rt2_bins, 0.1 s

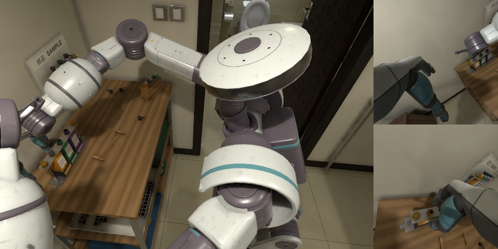R 841 20 1026, 0 -1 -100, 81 -58 0, 44, tips 21 26 153, 34 90 155, 9 90 154. L 607 308 1306, 0 0 -100, -100 0 0, 119, tips 22 14 152, 30 -130 154, 6 -130 154. Base. Camera 157 497 1761, 14 -70 -70, -98 -20 1

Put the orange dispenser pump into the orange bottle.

0 123 111 128 128 129 134 161 128 128 128 128 128 128 128 128 128 128 128 128 128 128 128 0 128 128 128 128 128 128 128 128 128 128 128 128
